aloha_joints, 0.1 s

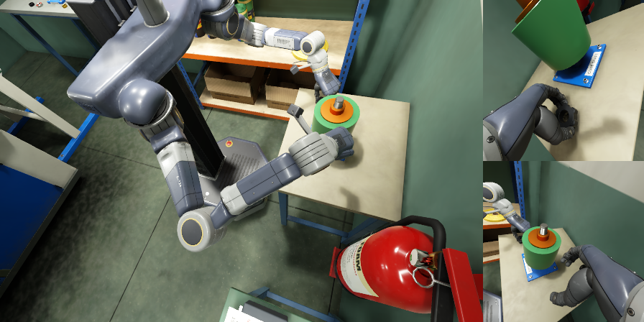R joints 42 77 -65 88 94 -77 3, 503 -89 233, -24 24 -94, 71 71 0, 64, tips 15 7 125, 24 87 126, 6 86 126, -10 40 66, -21 39 59. L joints 78 46 -87 104 59 -67 -18, 456 229 32, 0 0 -100, -79 61 0, 43, tips 15 -16 124, 24 -76 125, 7 -74 125, -10 -40 60, -21 -40 54. Torso joints 471. Base. Camera 497 -450 835, -30 36 -88, 92 35 -17
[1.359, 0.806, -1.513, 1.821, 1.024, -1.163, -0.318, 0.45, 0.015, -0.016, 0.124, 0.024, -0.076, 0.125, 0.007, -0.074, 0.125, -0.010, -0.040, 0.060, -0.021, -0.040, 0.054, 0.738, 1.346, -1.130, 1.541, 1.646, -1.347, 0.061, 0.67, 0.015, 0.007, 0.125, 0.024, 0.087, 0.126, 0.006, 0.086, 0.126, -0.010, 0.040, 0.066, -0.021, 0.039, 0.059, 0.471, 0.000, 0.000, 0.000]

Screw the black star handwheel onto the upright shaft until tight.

[1.319, 0.860, -1.437, 1.873, 1.048, -1.233, -0.228, 0.30, 0.017, -0.049, 0.115, 0.023, -0.058, 0.121, 0.006, -0.058, 0.120, -0.010, -0.041, 0.057, -0.021, -0.040, 0.052, 0.738, 1.346, -1.130, 1.542, 1.646, -1.347, 0.061, 0.68, 0.015, 0.007, 0.125, 0.024, 0.087, 0.125, 0.006, 0.086, 0.126, -0.010, 0.040, 0.066, -0.021, 0.039, 0.060, 0.471, 0.000, 0.000, 0.000]
